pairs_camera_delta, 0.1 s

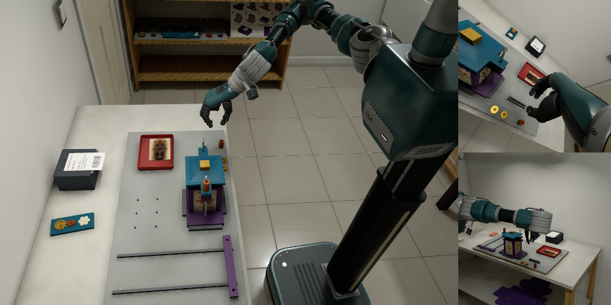R -40 -98 1114, -6 70 71, -99 3 -11, 23, tips 14 28 124, 24 66 126, 7 66 126, -10 40 66, -22 39 59. Base. Camera 916, 6 -70 -71

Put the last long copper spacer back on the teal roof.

position x=+10 y=+7 z=+57 rotation rx=+0.0 ry=+0.0 rz=+0.1 grip=+1 thumb thumb_x=+0 thumb_y=+0 thumb_z=+0 middle middle_x=+0 middle_y=+0 middle_z=+0 ring ring_x=+0 ring_y=+0 ring_z=+0 little little_x=+0 little_y=+0 little_z=+0
